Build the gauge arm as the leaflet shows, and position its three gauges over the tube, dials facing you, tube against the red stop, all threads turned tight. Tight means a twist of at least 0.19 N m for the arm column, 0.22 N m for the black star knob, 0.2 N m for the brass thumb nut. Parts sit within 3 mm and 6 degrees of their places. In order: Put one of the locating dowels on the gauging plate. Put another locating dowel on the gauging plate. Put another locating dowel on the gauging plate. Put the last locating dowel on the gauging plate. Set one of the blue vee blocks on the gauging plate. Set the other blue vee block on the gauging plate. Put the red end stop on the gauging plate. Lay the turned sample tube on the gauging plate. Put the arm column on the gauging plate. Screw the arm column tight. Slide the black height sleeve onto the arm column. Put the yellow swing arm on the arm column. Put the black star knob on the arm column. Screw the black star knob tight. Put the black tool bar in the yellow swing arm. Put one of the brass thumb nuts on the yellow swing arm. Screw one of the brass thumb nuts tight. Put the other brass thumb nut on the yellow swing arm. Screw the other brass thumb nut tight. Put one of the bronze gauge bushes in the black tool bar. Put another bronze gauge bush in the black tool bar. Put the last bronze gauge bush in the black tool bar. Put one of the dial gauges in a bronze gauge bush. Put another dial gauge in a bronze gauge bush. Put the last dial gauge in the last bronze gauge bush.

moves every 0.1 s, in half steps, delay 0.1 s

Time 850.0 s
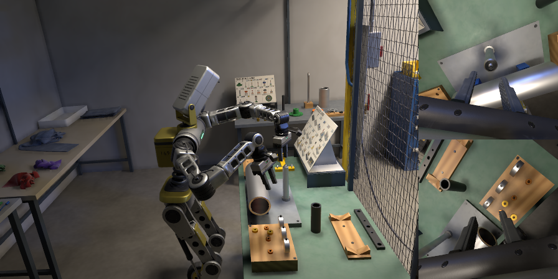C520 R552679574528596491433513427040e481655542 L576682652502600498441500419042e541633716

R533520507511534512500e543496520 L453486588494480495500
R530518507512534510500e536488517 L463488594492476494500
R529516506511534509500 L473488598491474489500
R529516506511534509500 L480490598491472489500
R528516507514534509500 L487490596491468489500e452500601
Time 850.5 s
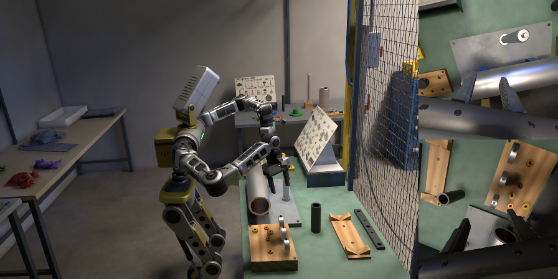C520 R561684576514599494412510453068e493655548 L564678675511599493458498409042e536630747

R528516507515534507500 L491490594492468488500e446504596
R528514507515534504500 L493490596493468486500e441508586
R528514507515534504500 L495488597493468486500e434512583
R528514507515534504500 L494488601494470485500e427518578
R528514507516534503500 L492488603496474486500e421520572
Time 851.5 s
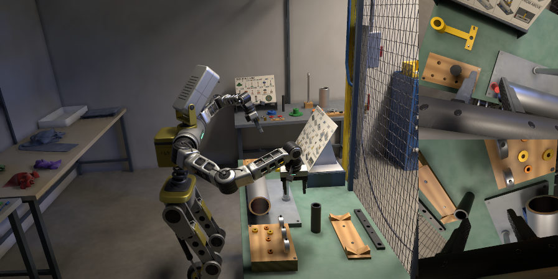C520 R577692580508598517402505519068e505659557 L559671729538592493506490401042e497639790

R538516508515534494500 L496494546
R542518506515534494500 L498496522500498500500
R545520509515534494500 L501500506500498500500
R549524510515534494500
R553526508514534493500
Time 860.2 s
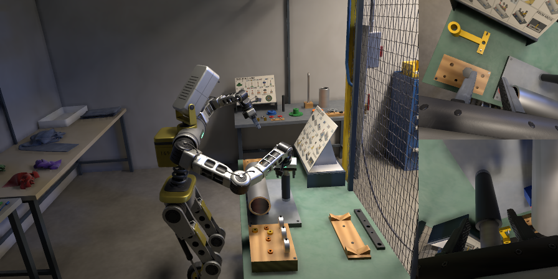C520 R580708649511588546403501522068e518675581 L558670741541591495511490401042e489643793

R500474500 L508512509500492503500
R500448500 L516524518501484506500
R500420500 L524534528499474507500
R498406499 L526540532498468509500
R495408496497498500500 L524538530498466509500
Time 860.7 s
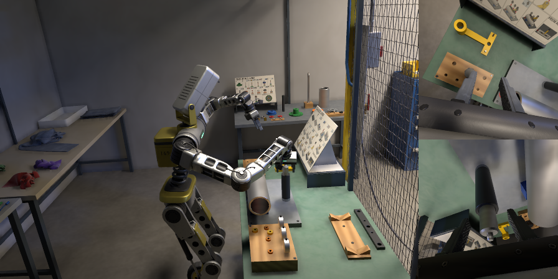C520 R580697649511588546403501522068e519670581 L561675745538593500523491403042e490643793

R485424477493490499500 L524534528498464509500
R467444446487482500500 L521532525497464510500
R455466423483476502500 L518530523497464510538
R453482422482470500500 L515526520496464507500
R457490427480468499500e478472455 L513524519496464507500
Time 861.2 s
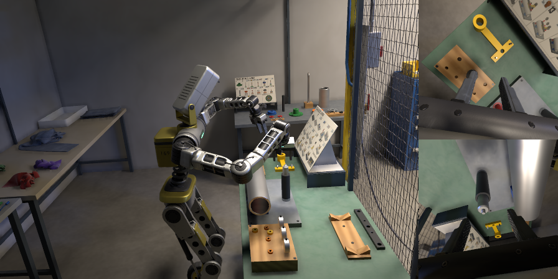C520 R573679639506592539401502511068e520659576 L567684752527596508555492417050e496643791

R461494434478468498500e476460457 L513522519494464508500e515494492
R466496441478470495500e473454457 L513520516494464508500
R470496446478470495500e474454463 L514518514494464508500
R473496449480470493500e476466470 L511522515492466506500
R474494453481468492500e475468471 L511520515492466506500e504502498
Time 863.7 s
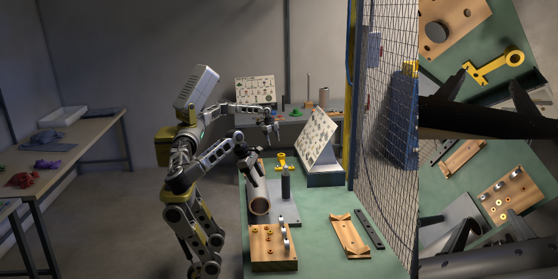C520 R538670572540591495458514410068e459644537 L584709769514598487576497565080e505647786

L520520517492466494500
L520524517494464492500
L520526519495464491500
L522526524495464491500
L526530525495464491500
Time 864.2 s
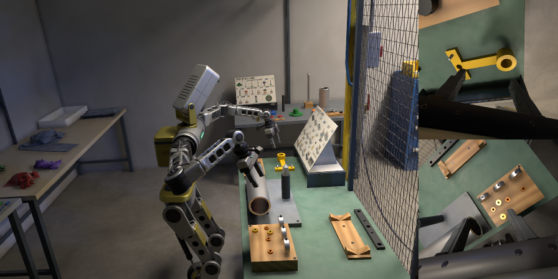C520 R538670572540591495458514410068e459644537 L589715774525596487549499587080e505650786

L526536525495466491500
L526540525496466492500
L525546526498466490500
L520546522499472492500
L511538512499480494500
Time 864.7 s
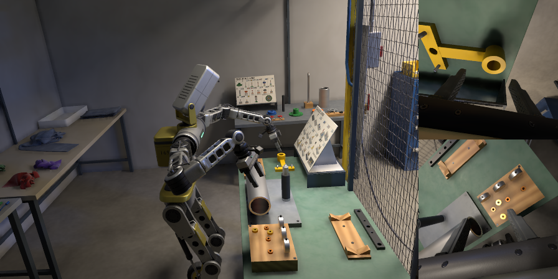C520 R538670572540591495458514410068e459644537 L596725780536593494518500598080e508654784

L505522504500490497500
L502508501
L500502500
hold
hold
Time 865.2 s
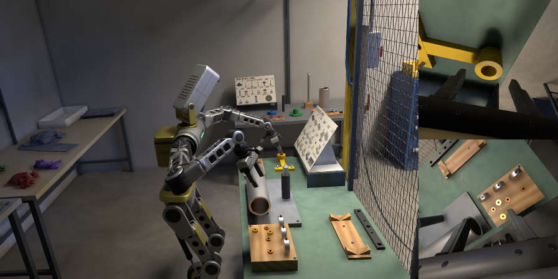C520 R538670572540591495458514410068e459644537 L599732783540592498505500600080e509656783

Re506510499 L501510498501500498500e499512502
L501522498500498497500
L501532498
L503534500
L500532500
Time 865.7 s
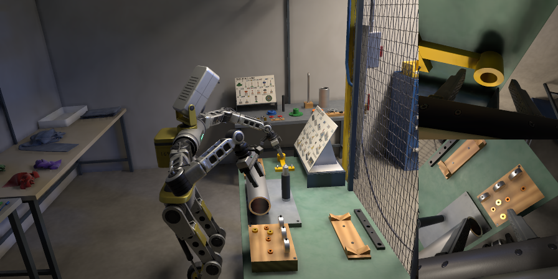C520 R538670572540591495458514410068e459646537 L599737783541591498504500600080e510659783

L500522500
L500510500
hold
hold
L500500500500500500461
hold
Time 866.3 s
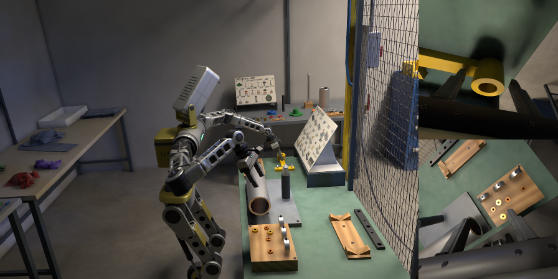C520 R538670572540591495458514410068e459646537 L599741783541591498504500600080e511661781

hold
hold
L500496500
L500482497500502500500
L499464492500504500500
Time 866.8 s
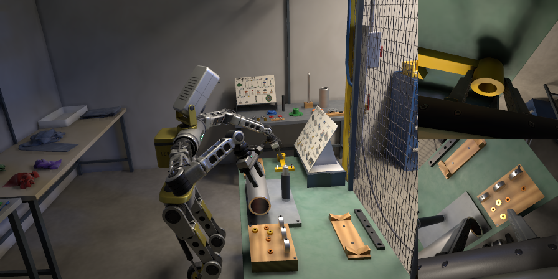C520 R538670572540591495458514410068e459646537 L599741783541591498504500600054e511661781

L497438472498508499500
L494420451497512500500
L492418431497516500500
L490424421496518499500
L488428417496522499500
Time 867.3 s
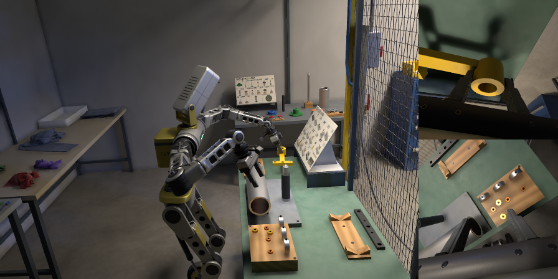C520 R538670572540591495458514410068e459646537 L598724771540591495516498599054e507655785

L488428414497524500500
L488428414497528500500
L489430413496532502500e511476496
L490432416496534502500
L488434417497534500500
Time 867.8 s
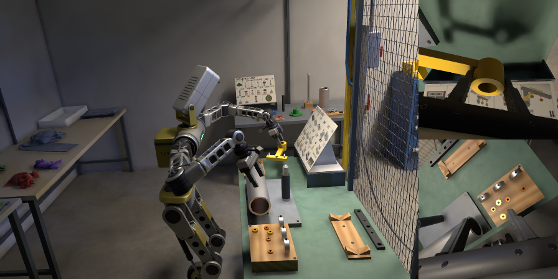C520 R538670572540591495458514410068e459646537 L595706748537591484541499591054e507649785

L487438422497536500500
L488440427497536500500
L488446430497534500500
L489448429497534500500
L486452426497536503500
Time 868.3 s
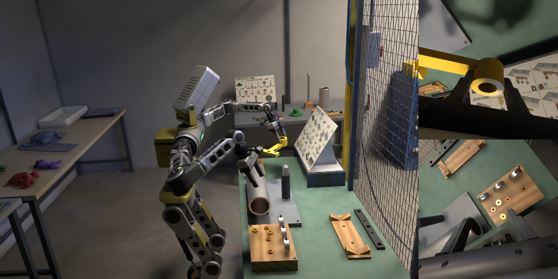C520 R538670572540591495458514410068e459646537 L592692730531591474567499575054e513645781

L486456423497536503500
L487464422499534502500
L485470418499534502500
L483474411499536502500e540486455
L484480406497536503500e538484451
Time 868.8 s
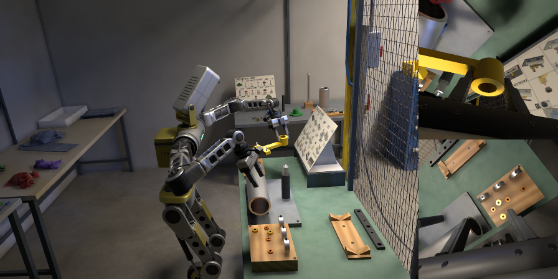C520 R538670572540591495458514410068e459646537 L588681706519592465589499545054e522642773

L484488401497534503500
L482494397499532502500
L481496395499530502500
L482498397497526503500
L482498397497524503500
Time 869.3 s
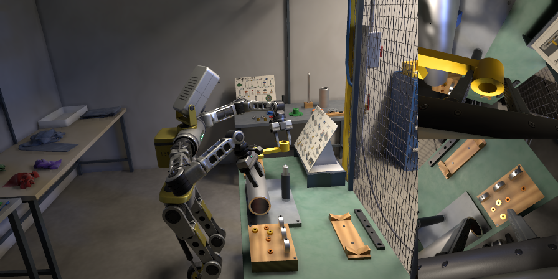C520 R538670572540591495458514410068e459646537 L585679681508592461598499517054e534640757

L482498397499522502500
L482498399499518502500
L484496406499514502500
L488496430499510502500
L492496454500506503500
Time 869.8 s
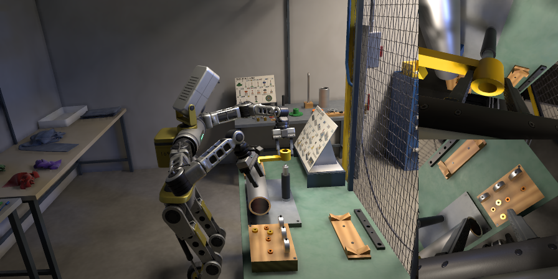C520 R538670572540591495458514410068e459646537 L580679651500591459600499497054e541640735

L495496481500504503500
L497496495
hold
hold
L499508502499500504500
L497520503
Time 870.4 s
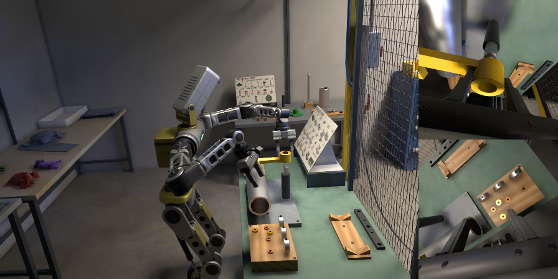C520 R538670572540591495458514410068e459646537 L579679647499591459600499495054e542639729

L497526503499498504500
L497526503
L499532502
L499540502e500514503
L497546500
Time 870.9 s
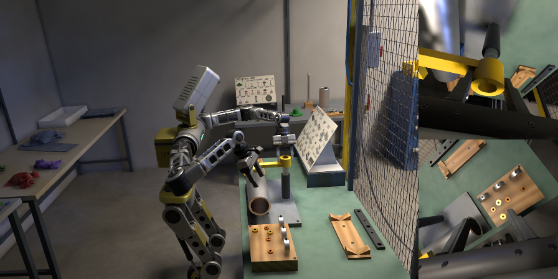C520 R538670572540591495458514410068e459646537 L579687647498591459600500496054e542644731

L499544502
L499534502
L499520502
L499508502
hold
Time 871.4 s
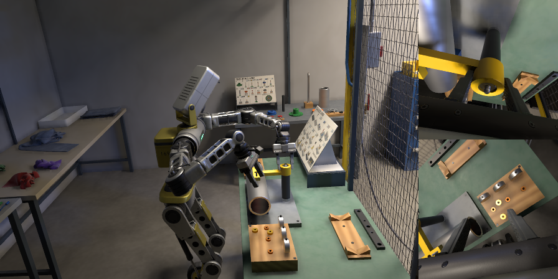C520 R538670572540591495458514410068e459646537 L579697647498591459600500496054e542648731

hold
L498502499500500500526
hold
L499502502
hold
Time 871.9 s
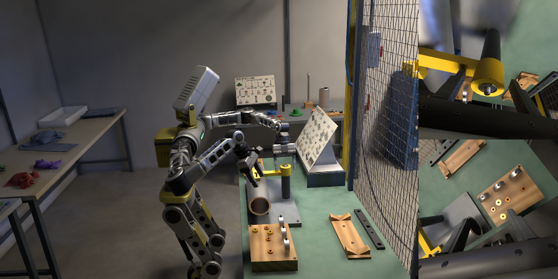C520 R538670572540591495458514410068e459646537 L579698647499591459600500496080e542648731

L500498500
L500484500
L500466500
L500444500
L499432504502498501500
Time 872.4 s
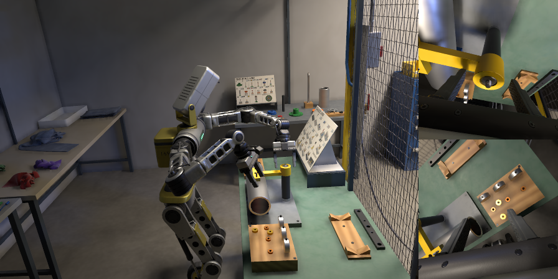C520 R538670572540591495458514410068e459646537 L579694647498591459600500496080e542647731

L493450528503494500500
L489478554503488500500
L486508579504480501500
L481528591507476501500
L479538594509472502500
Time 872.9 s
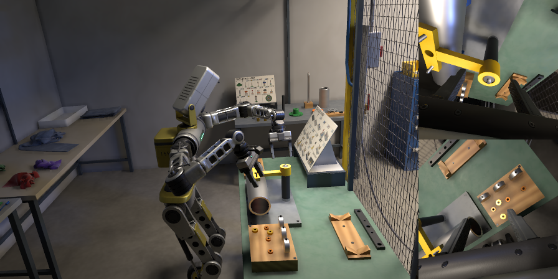C520 R538670572540591495458514410068e459646537 L576686661503592461600500508080e540641742

L480540590509468502494
L482536584509466502500e469498562
L483534577510466503500
L486530569509466505500
L487528565509466505500
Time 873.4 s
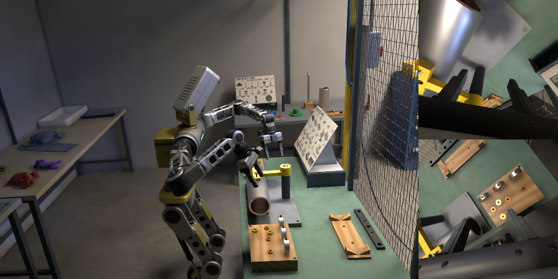C520 R538670572540591495458514410068e459646537 L571695682511595470594500535074e531642761

L487526562509466505500
L486524561509464505500
L487524559508464506500
L488524558508466506500
L487524557508466506500
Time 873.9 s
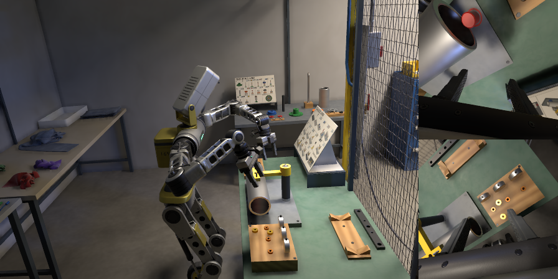C520 R538670572540591495458514410068e459646537 L568702699514597482577501564074e524644771

L485524558506466508500
L484526560506466508500
L486526561506466508500e474502525
Re500500500 L484526562505466509500e472500524
L483530567505466509500
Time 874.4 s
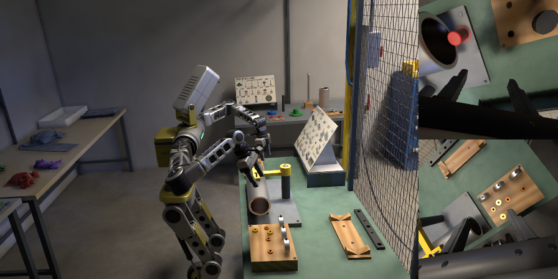C520 R538670572540591495458514410068e459645537 L564709715512599492552501585074e517645778

L481532573505464509500
L479532579504466508500
L477538587504468508500
L476542592504470508500
L478548586502474507500
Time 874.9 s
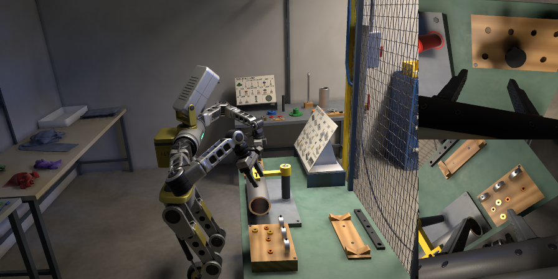C520 R538670572540591495458514410068e459646537 L557719738504600499519500598074e505648786

L480552574501478506500
L487546549500486503500
L494536523500492503500
L498520506
hold
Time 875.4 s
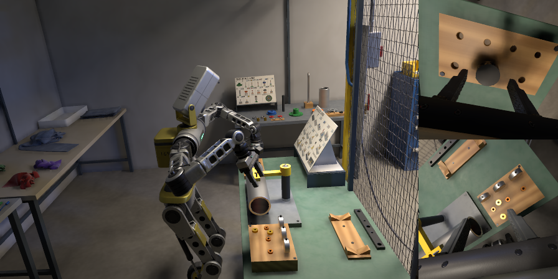C520 R538670572540591495458514410068e459646537 L553731752499600499504501600074e497651790

L500500500
hold
L500502500
L501510498
L501520498501500498500
L501530498
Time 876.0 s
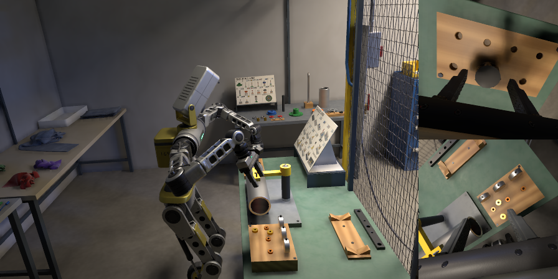C520 R538670572540591495458514410068e459646537 L554733752500600499505501600074e498651790

L500536500
L500530500
L500518500
L500508500
hold
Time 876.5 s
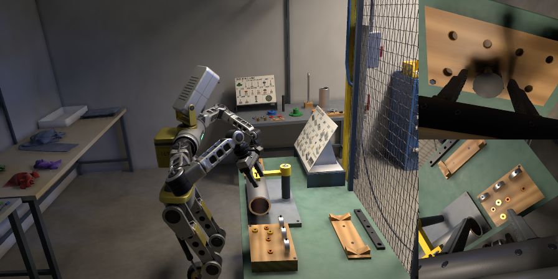C520 R538670572540591495458514410068e459646537 L554740752500600500505500600074e500653789

hold
hold
L500500500500500500464
hold
hold
hold
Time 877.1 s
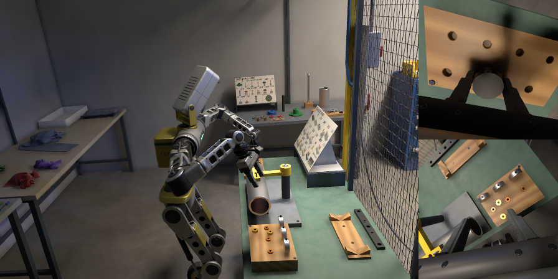C520 R538670572540591495458514410068e459646537 L554740752500600500504500600051e500653789

L501490498
L503474497500498500500
L504452485500492500500e502482501
L507430464500484500500
L513418443500478500500
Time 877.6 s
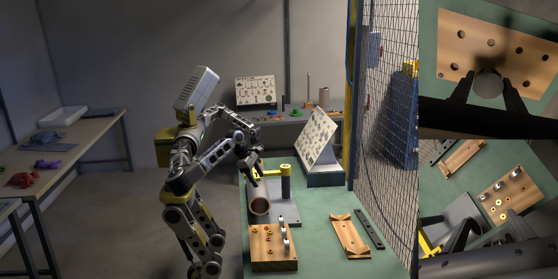C520 R538670572540591495458514410068e459646537 L554732750500600500500500600051e500651789

L515420432502474501500
L519424427502470501500
L519428427500466500500
L515432432498462499500
L514438439499462502500
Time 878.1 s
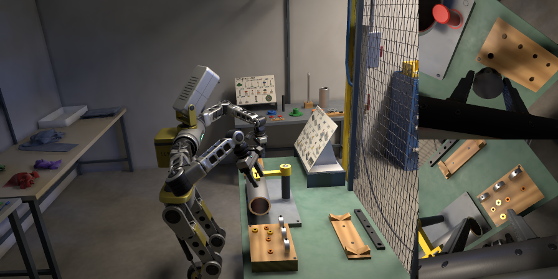C520 R538670572540591495458514410068e460646537 L559713733500600501476499597051e509647784

L513444443499462502500
L514448446500462500500
L513452451500462500500e533472467
L511454452500464500500
L511456452500464500500
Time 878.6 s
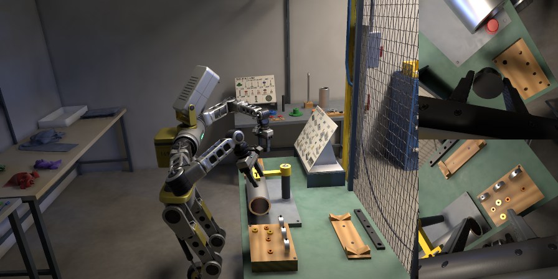C520 R538670572540591495458514410068e460646537 L563696716500600500440500580051e519641775

L513460451500462500500
L512464448500462500500
L513466443498464499500
L513470441498464499500
L516476438500462500500
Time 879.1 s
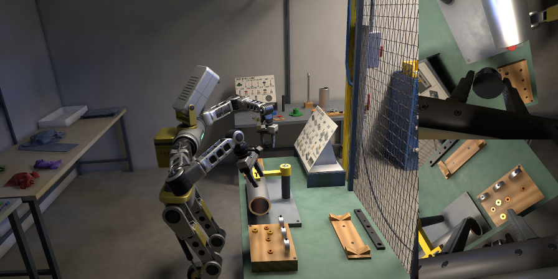C520 R538670572540591495458514410068e459646537 L566686702500600500416500555051e528635764

L517480433500462500500
L518484429498462499500
L520490420498462499500
L522496411500464500500
L523502404500466500500
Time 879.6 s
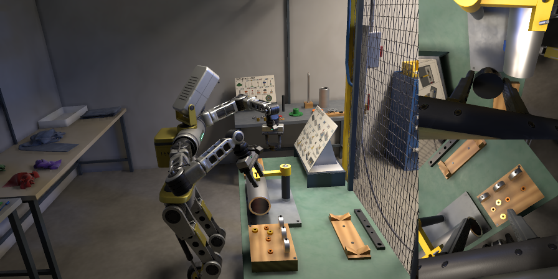C520 R538670572540591495458514410068e459646537 L571682682500600500402500521051e536631747

L525506398498466499500
L525508398498470499500
L525508398500474500500
L521506413498480499500
L513504438500488497500
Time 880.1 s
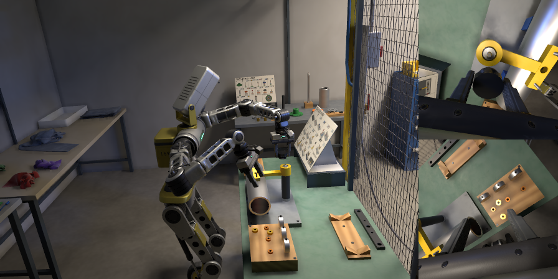C520 R538670572540591495458514410068e459646537 L578683654499600500400499493051e541631719

L510502466500494497500
L506502487
hold
hold
hold
L499512502
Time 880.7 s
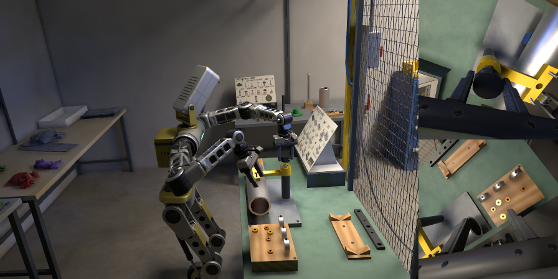C520 R538670572540591495458514410068e459646537 L580684648500600500401500489051e540632708

L497524500
L499528502
L499522502
L499514502
hold
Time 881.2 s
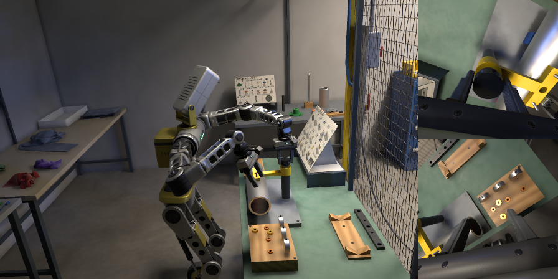C520 R538670572540591495458514410068e459646537 L579689648500600500401500489051e540635709

L499502502502500501500
hold
hold
L499502502502542501500
L499502502502586501500
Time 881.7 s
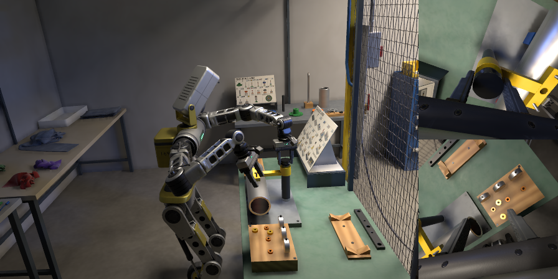C520 R538670572540591495458514410068e459646537 L579689648500600500401500489051e540635709

L499502502502602501500
L499502502502604501500
L499502502502606501500
L499502502502604501500
L499502502503604500500
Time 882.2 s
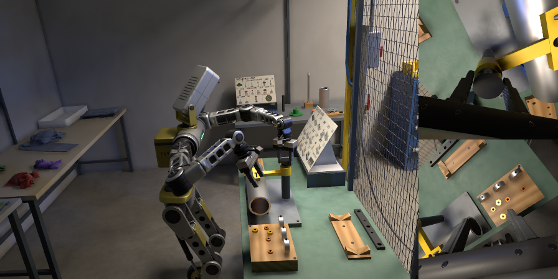C520 R538670572540591495458514410068e459646537 L579689648500600499430500571051e541637709

L499502502503604500500
L499502502503604500500
L499502502503604500500
L499502502503604500500
L500502503503604500500
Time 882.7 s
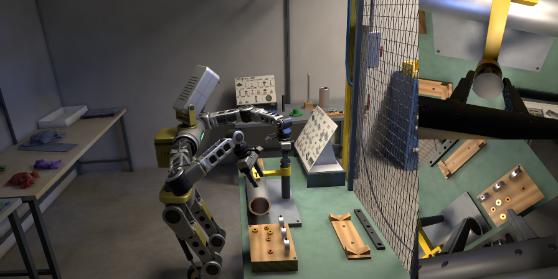C520 R538670572540591495458514410068e459646537 L579689648500600499510501599051e541638710

L500502503501604498500
L500502503501604498500
L499502502501604498500
L499502502501604498500
L500502500501604498500
